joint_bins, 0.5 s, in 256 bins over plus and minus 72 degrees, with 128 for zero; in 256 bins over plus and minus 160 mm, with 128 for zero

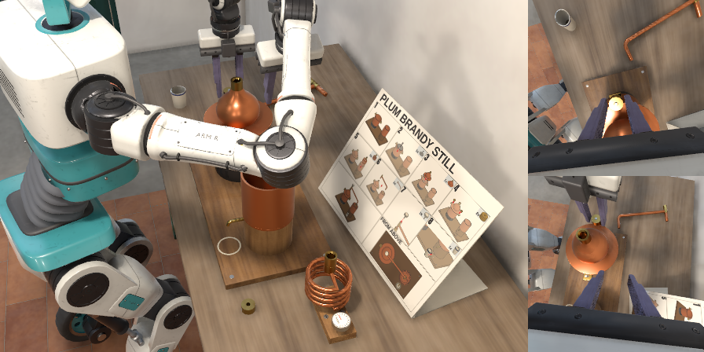R joints 87 56 -64 108 -78 93 -17, 452 -195 279, 11 33 -94, 95 -33 0, 52. L joints 106 11 -101 91 -74 82 -37, 430 -3 191, 0 0 -100, 91 -42 0, 38. Torso joints 302. Base. Camera -212 -1093 1053, 42 61 -67, 82 -57 -1

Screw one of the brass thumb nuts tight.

128 128 128 128 128 128 128 103 136 126 118 128 137 120 231 76 127 128 128 128
